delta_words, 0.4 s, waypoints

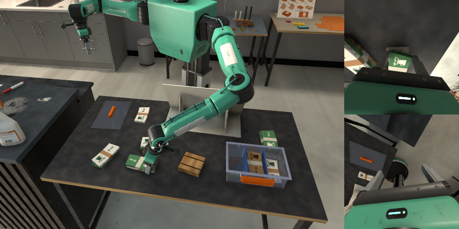R -518 570 1316, -1 100 1, -45 -1 89, 110. L -117 865 678, -21 97 8, -34 0 -94, 65. Base. Camera 893, -2 64 77, 100 2 0

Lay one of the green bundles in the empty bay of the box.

R right 0 L right 2 up 12 close 10 B500500500
